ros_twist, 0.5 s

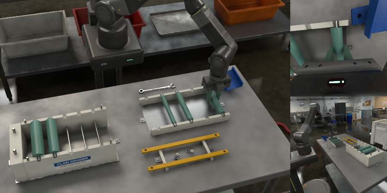R 526 338 37, -1 0 -100, 1 100 0, 30. Base. Camera 1532 -278 1167, -68 21 -70, 28 96 2

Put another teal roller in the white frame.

twist: {linear: {x: 0.001, y: -0.013, z: 0.049}, angular: {x: 0.00, y: 0.00, z: 0.00}}
gripper: {position: 0.000}
cmd_vel: {linear: {x: 0.000, y: 0.000}, angular: {z: 0.000}}
